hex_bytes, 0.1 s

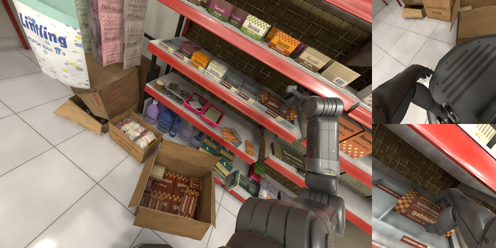R 575 227 508, 19 85 50, 43 -53 73, 56, tips 15 12 124, 24 82 126, 6 84 126, -10 40 64, -21 40 56. L -62 744 -223, 34 93 -16, 44 -31 -85, 96, tips 15 12 123, 21 -106 124, 4 -106 125, -13 -107 122, -28 -104 102. Base. Head -48 29. Camera 1049, 25 70 67, 94 -34 0

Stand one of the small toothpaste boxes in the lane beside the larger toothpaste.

8067BC7B68008008007437FF8158008008008008008008008008008007F9803817800800800800800800000800800800800800800800800800800800800800800800800800800800800
